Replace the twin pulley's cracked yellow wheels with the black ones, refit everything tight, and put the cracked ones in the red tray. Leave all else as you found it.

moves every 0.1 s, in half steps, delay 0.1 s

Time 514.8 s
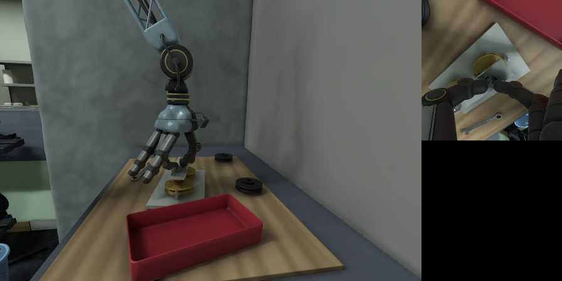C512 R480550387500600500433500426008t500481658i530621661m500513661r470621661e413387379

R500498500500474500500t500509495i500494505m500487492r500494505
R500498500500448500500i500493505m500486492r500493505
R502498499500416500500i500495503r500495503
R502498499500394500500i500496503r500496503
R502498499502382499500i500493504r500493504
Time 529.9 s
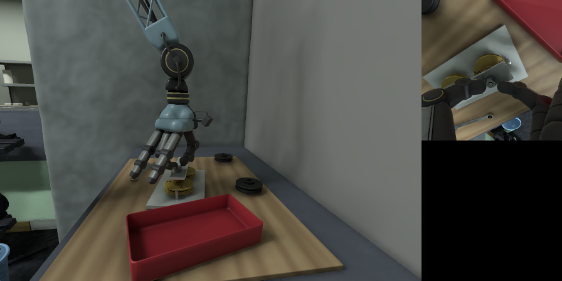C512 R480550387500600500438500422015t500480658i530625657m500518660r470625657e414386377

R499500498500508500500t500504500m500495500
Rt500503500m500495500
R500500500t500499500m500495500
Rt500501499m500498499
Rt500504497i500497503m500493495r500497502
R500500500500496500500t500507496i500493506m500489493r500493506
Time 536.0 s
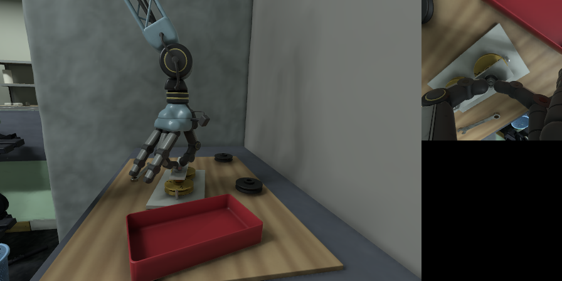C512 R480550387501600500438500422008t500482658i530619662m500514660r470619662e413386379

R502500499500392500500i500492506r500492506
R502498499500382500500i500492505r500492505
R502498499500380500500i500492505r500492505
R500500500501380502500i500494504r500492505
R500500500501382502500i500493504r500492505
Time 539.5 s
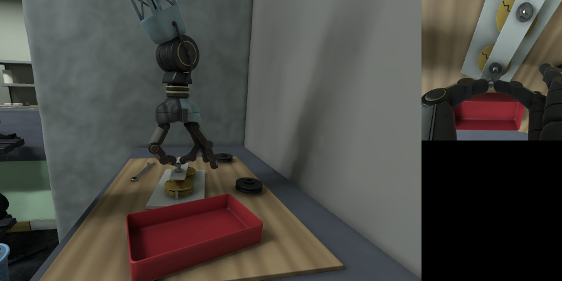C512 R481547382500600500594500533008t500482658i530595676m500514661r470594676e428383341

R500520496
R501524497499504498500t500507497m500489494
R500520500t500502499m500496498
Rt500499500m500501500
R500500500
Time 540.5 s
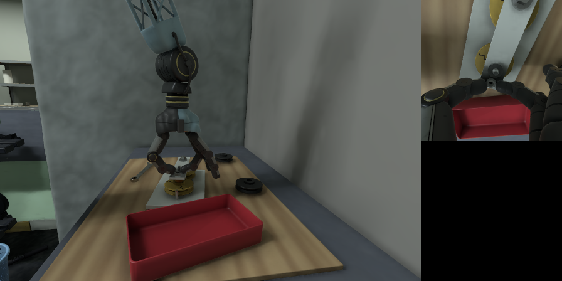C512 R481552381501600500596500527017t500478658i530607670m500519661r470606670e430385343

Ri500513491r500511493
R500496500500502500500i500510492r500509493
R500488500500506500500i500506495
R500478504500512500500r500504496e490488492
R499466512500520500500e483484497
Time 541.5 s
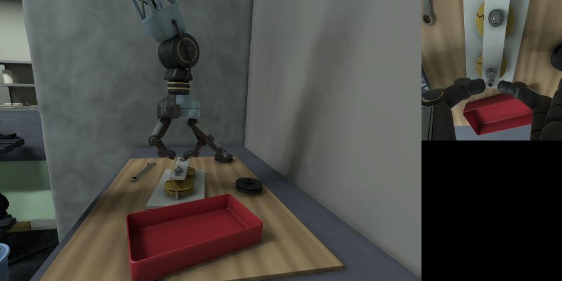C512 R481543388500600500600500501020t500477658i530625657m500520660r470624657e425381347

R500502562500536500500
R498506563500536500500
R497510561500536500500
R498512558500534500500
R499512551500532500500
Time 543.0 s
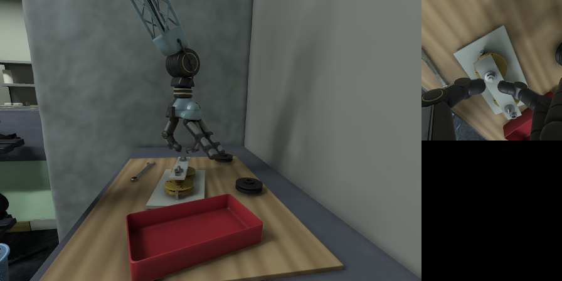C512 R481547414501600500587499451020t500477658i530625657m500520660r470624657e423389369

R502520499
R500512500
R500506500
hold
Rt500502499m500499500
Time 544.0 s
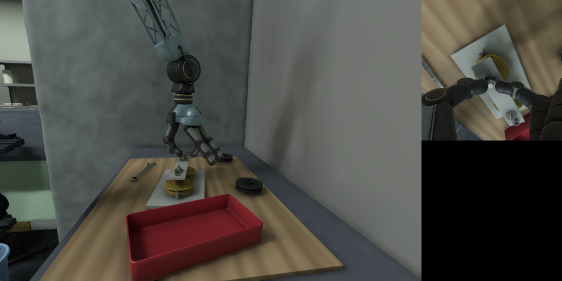C512 R481551414500600500587500450009t500482658i530625657m500514660r470624657e424390370

Rm500495500
Rt500503498m500495497r500499501
Rt500511494i500496503m500485490r500496504
Rt500517490i500492506m500476482r500493505
Rt500518489i500492506m500473480r500492506
Rt500519488i500492506m500471479r500492506
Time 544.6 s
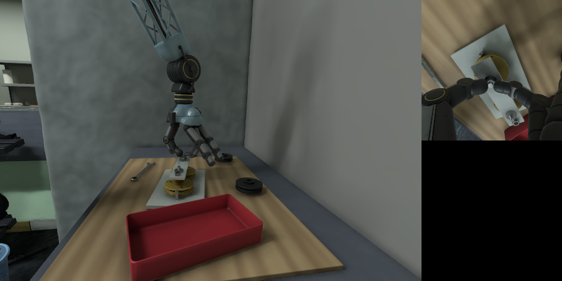C512 R481551414500600500587500450008t500481658i530620661m500513660r470621660e424390370

Ri500492506r500492505
Ri500492505r500492505
Rt500519488i500492505r500492505
Ri500492505r500494504
Ri500492505r500494504
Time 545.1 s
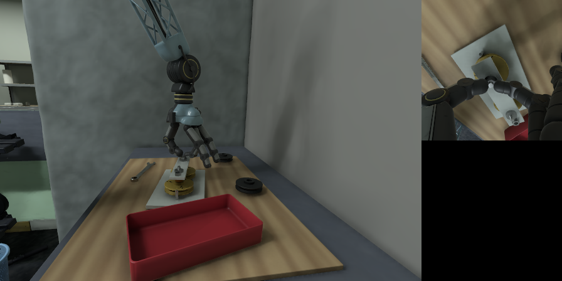C512 R481550414500600500587500450008t500482658i530607670m500513661r470607669e424390370

R500500500500498500500i500492505r500494504
R500500500500488500500i500492504r500493504
R500500500499476498500i500495502r500493504
R500500500499468498500i500497501r500493503
R500500500500464500500i500498501
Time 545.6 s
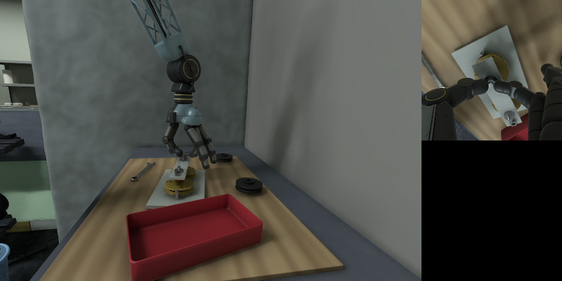C512 R481550414500600500591500459008t500482658i530596676m500513661r470598675e425390369

R500500500500464500500
R500500500500464500500
R500500500500472500500
hold
R502500499500496500500
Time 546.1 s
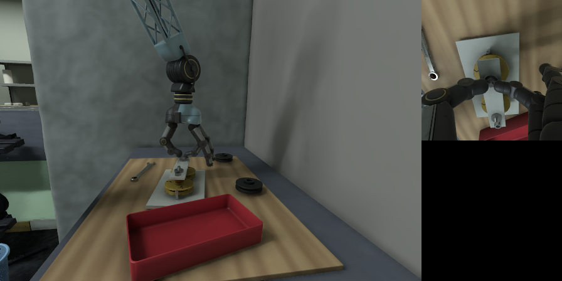C512 R481550414500600500599500486008t500482658i530595677m500513661r470594676e427391366

hold
hold
R500500500500478500500t500516490m500475482
R500500500500452500500t500514491m500478485
R500500500500422500500t500513493m500480487e527508463
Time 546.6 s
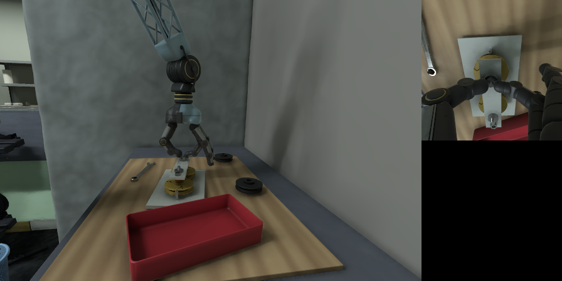C512 R481550414500600500600500502008t500482658i530595677m500513661r470594676e428391364

R500500500500400500500t500511493m500482488
R500500500500388500500t500511494m500483489
R500500500502386499500t500510494m500484490
R500500500502388499500
R500500500501390502500
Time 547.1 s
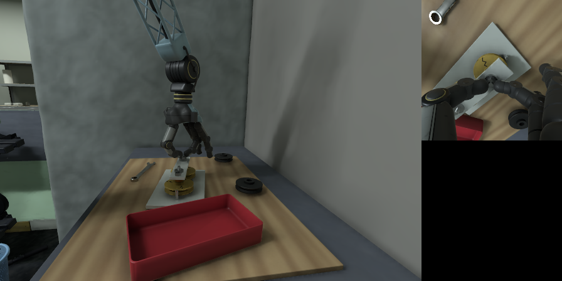C512 R480550414501600500558500581008t500482658i530595677m500513661r470594676e436394353

R500500500500392500500t500509495m500485491
R498500501500392500500e535524451
R498500501500392500500
R500500500501394502500
R500500500501396502500
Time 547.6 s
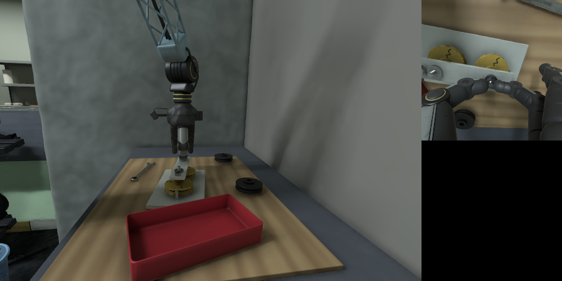C512 R480550414500600500468500595008t500482659i530595677m500513661r470594676e444400341

R500500500500400500500
R500500500500400500500
R500500500500400500500e529534458
R500500500501400502500
R500500500501402502500
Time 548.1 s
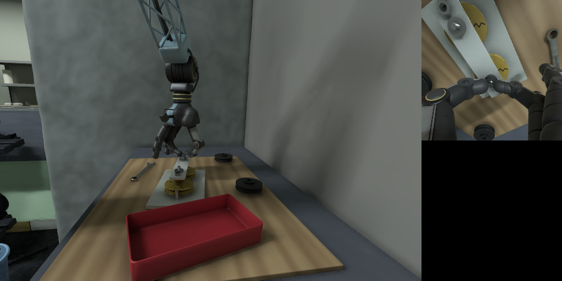C512 R480550414500600500410501544008t500482659i530595677m500513661r470594676e449405333

R498500501500404500500
R498500501500404500500
R498500501500406500500
R498500501501406502500t500508495m500487492e522538468
R498500501501430502500t500504498m500494497
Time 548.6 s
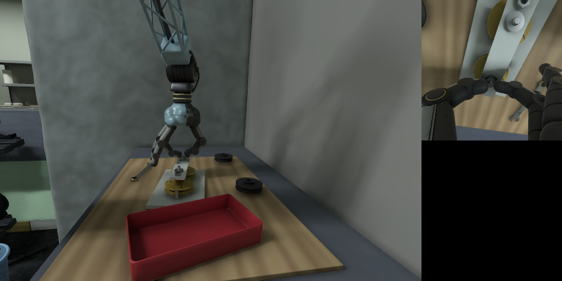C512 R480550414500600500411500455008t500482659i530595677m500513661r470594676e455415323

R499500503500462500500t500499500m500500501
R499500503500486500500m500501500
hold
Rt500498500m500501499
R499500498t500497500i500502499m500503499r500502499
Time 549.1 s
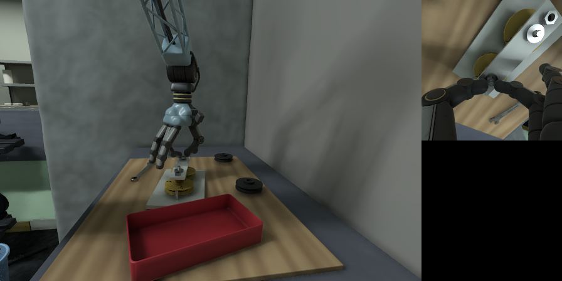C512 R480550414500600500420500440010t500481658i530595677m500514661r470594676e457417321

Rt500495500i500507497m500506500r500507497
Rt500497500i500517491m500505500r500518490
Ri500518489r500520489
R500500500500506500500t500500499i500515490m500501499r500519488
R500500500500522500500i500513490r500512491
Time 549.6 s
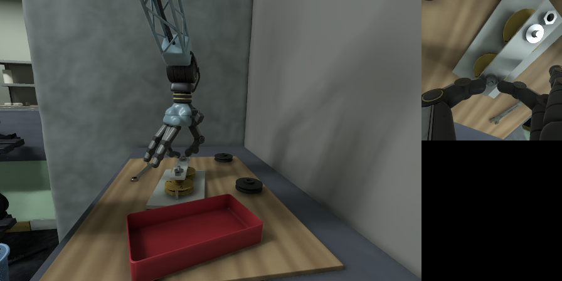C512 R480550414500600500419500441019t500478658i530613666m500520661r470615665e457417321

R500500500500542500500i500511492r500508493
R498500501500568500500r500505495e487478519
R498500501500586500500i500504497r500504497
R498500501500594500500
R500498500500594500500
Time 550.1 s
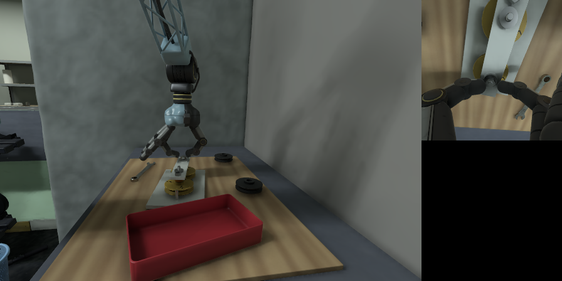C512 R480550414500600500400500496019t500478657i530624658m500520660r470625656e453411326

R498500501500596500500e465452554
R500500500498598501500
R501498502500598500500
R502498499500600500500
R502498499500602500500
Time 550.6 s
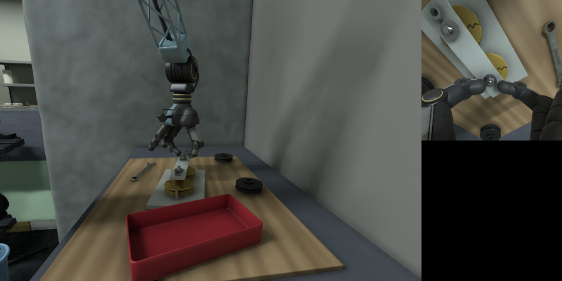C512 R480550414500600500432500573019t500478657i530624657m500520660r470625657e445401338

R499498503498604501500
R501500502498606501500
R502500499500608500500
R502500499500608500500
R500500500500608500500
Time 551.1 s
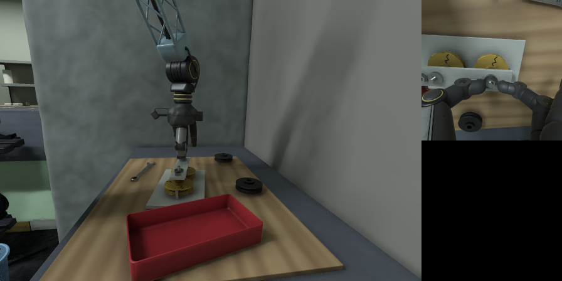C512 R480550414500600500518500598019t500478657i530625657m500520660r470625657e437395350

R500500500500610500500e471486542
R502498499500610500500
R501498497500612500500
R501500497498612501500
R500500500498614501500
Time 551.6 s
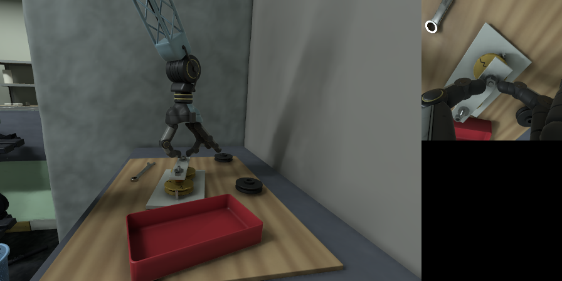C512 R481550414500600500591500540019t500478657i530625657m500520660r470625657e430391361

R502500499500612500500
R501500497499602498500
R501500497499586498500t500501500m500499500
R500500500500558500500t500504500m500495500
R500500500500530500500t500505500
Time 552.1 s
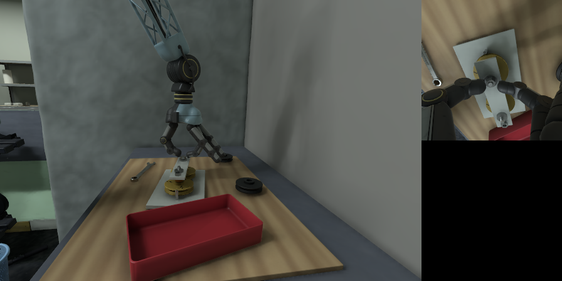C512 R481550414500600500592500462016t500479657i530625657m500519660r470625657e423390371

R501500497500510500500m500495500
Rt500504500m500495500
Rt500498500m500495500
Rt500498500m500495500
Rt500502498i500499501m500496497r500499501
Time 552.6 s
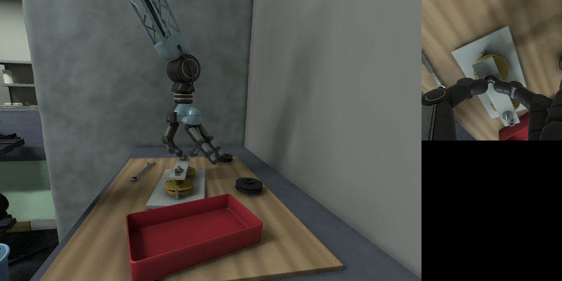C512 R481550414500600500590500457009t500480658i530625657m500512661r470625657e422390372

R498500501500494500500t500506497i500495504m500492495r500496504
R498500501500476500500t500509495i500493506m500488492r500492507
R498500501500452500500i500493506r500491507
R498500501500420500500t500510496i500492506m500486492r500492507
R498500501500398500500i500492506r500492506e534504454
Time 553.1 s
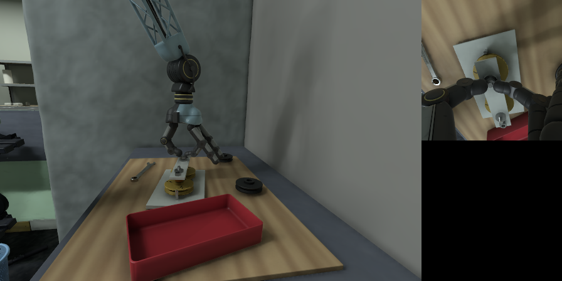C512 R481550414500600500599500487008t500481658i530616664m500513661r470615665e425390369

R498500501500388500500i500492506r500492505
R500500500500386500500t500509495i500492505r500492505
R497500499500386500500
R497500499500386500500i500497502m500485491r500493504
R499500498501390502500i500495503
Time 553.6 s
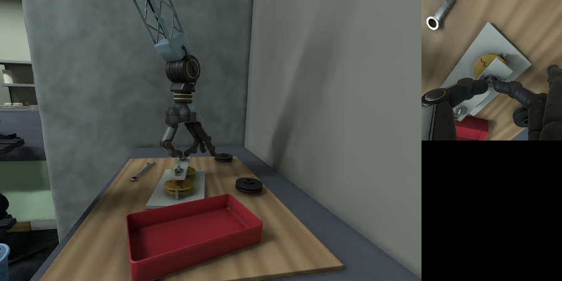C512 R481550414500600500565500576008t500482658i530606671m500513661r470605672e433392357

R499500498501392502500
R499500498500392500500i500497501r500496502
R499500498500392500500i500498501e534522449
R499500498500394500500
R501500497501394502500i500496502r500497501
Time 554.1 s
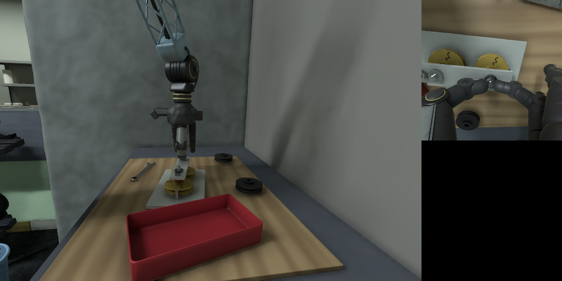C512 R480550414500600500476500597008t500482658i530601674m500513661r470599675e441397345

R501500497500396500500i500498501
R501500497500396500500
R501500497500398500500i500498500r500498501
R501500497501398502500
R501500497501400502500i500498501
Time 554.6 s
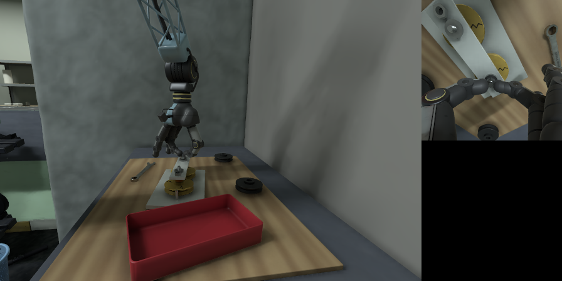C512 R480550414500600500409500541008t500482658i530597675m500513661r470595676e448404334

R501500497500402500500i500497501m500485491e528536456
R501500497500404500500
R503500497500406500500
R504500498500412500500
R502500499500424500500t500506497m500489494
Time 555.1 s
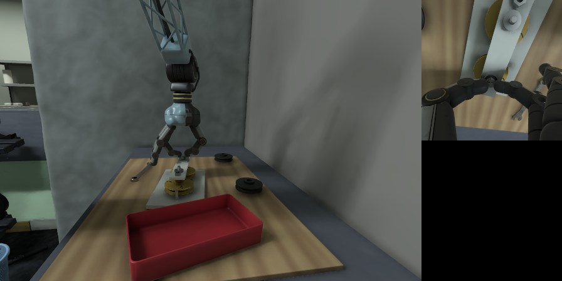C512 R480550414500600500408500460008t500482658i530594676m500513661r470595677e454412325

R502500499500452500500t500502499m500497498
R502500499500478500500t500499500m500501500
R502500499500494500500
Rt500498500m500501500
Rt500498500m500502500
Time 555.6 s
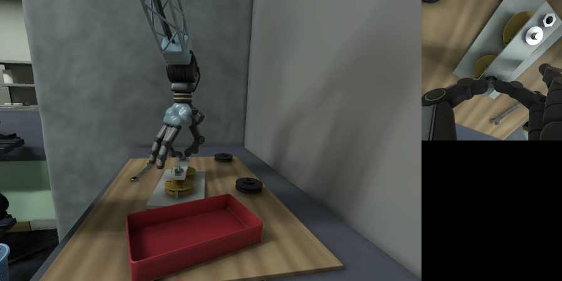C512 R481550413500600500420500440009t500482658i530594676m500514661r470595677e455414323

Rt500496500i500506497m500505500r500506497
Rt500496500i500515492m500506499r500517491
Rt500498500i500517491m500504499r500520488
Ri500520487r500519487
R500500500500504500500i500516489r500513490
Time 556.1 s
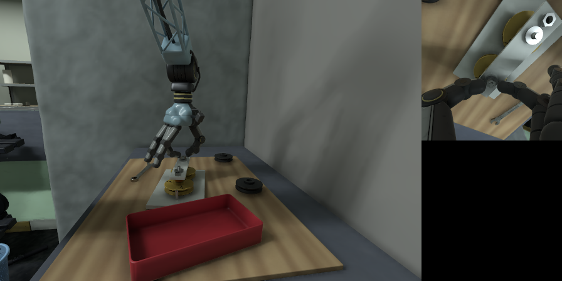C512 R481550413500600500420500440019t500478658i530612667m500520660r470614665e455414323

R500500500500518500500i500511492r500510492
R500500500500538500500i500507495
R498500501500564500500e488480517
R498500501500584500500
R498500501500594500500i500501499r500501499e469456547
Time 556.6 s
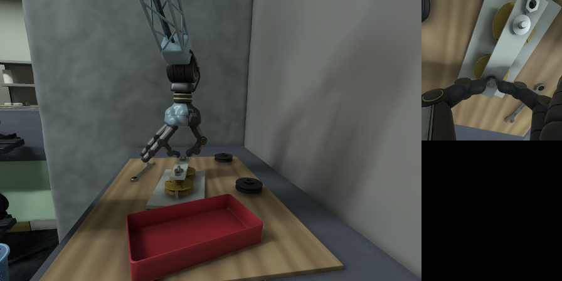C512 R480550414500600500403500477019t500478658i530623658m500520660r470624658e453410327

R498498501500598500500e461448558
R498498501500600500500
R500500500500602500500
R502500499500602500500
R501498502500604500500
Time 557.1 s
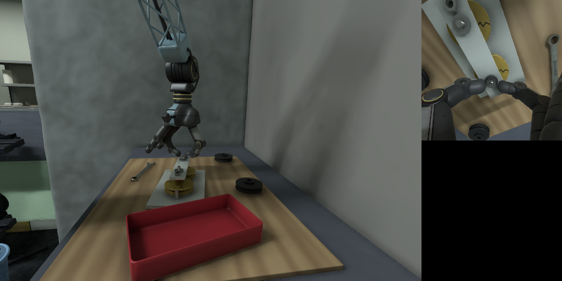C512 R480550414500600500420500560019t500478658i530623659m500520660r470624657e444400339

R499498503500604500500
R501500502500604500500
R500500500500606500500
R502500499500608500500
R500498500498608501500
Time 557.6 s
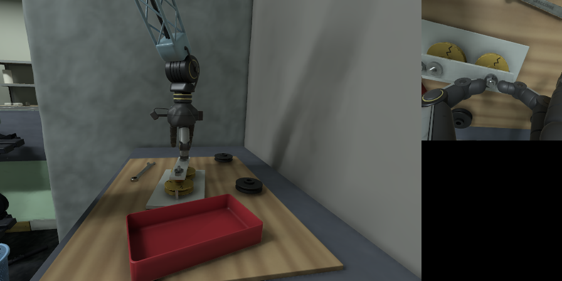C512 R480550414500600500500500600019t500478658i530623659m500520660r470624657e436394351

R503500501500608500500
R500500500500610500500
R499500498500612500500e473490541
R502498499500612500500
R502498499500612500500
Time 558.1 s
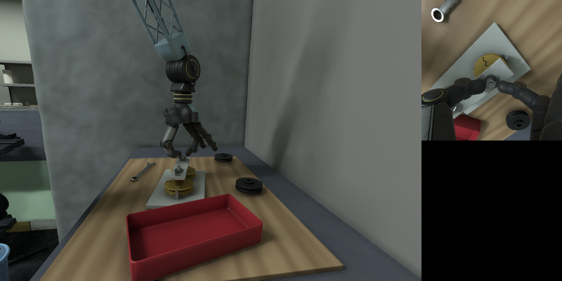C512 R481550414500600500583500556019t500478658i530623659m500520660r470624657e429391362

R501500497500612500500
R499500498500612500500
R501500497500600500500
R500500500500582500500t500502500m500498500
R500500500498552501500t500505500m500495500
